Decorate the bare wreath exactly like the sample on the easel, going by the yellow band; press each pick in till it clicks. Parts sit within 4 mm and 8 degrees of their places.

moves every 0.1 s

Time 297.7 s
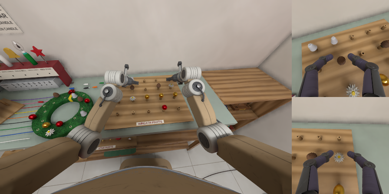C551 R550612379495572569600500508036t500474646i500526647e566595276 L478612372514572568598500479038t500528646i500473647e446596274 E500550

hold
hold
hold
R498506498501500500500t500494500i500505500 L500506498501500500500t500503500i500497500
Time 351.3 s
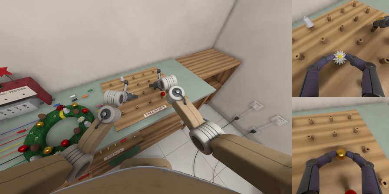C551 R520623377484571569598500522023t500482644i500522646e558594276 L478625355516571569598500478028t500521645i500477646e439606259 E500550

R500488498t500523490i500463482 L500489499
R500482499t500517493i500471488 L500483499
R500479499t500513495i500477491 L500480499
R500473498 L500475499
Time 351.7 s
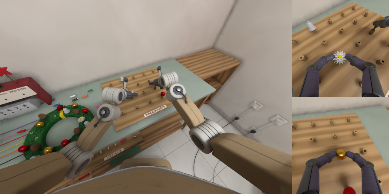C551 R520617377484571569598500522024t500481645i500522646e558593277 L478620355516571569598500478028t500521645i500477646e438605261 E500550

R500463497 L500466499
R498464487 L496465505500499501500
R496472469500498500500t500516494i500474490 L489471515500498500500
R494486453500497499500t500519492i500470487 L482482524499496500500
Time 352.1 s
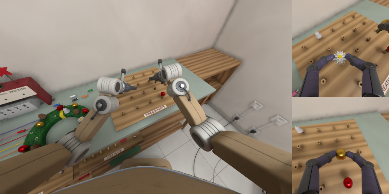C551 R519604371483570569597500523024t500481645i500522646e559593277 L476608358515571569598500479028t500521645i500477646e437601269 E500550

R494494445500496499500t500523490i500465483 L479491529500496500500
R493499444499496500500t500526487i500461479 L477496531500496501500
R493500443499496500500t500529485i500458475 L476499532500495500500
R493500451499497500500t500531483i500454472 L479499528501496500500
